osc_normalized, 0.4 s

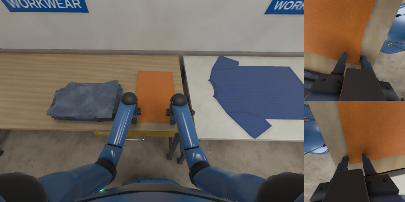R 503 -125 820, 9 1 -100, 100 -2 9, 46. L 510 106 821, 9 -1 -100, -100 1 -9, 46. Base. Head 0 55. Camera 103 0 1585, 57 0 -82, 0 -100 0

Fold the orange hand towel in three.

[0.002, 0.000, -0.014, 0.000, 0.000, 0.000, 0.03, -0.003, -0.001, -0.026, 0.000, 0.000, 0.000, 0.03, 0.000, 0.000, 0.000, 0.000, 0.000]
